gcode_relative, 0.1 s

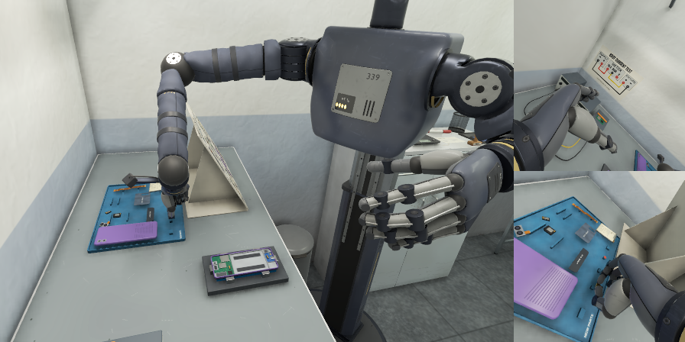R 420 -360 29, 0 0 -100, -50 -86 0, 0, tips 17 34 106, 19 55 108, 7 44 67, -10 41 59, -21 40 54. L 471 201 384, 35 -88 -32, -93 -37 -1, 96, tips 15 12 123, 21 -106 124, 4 -106 125, -13 -107 122, -28 -104 102. Base. Camera 805 311 555, -67 -60 -45, -69 73 5

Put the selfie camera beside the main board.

T1 G91 G1 X-0.2 Y0.0 Z0.5
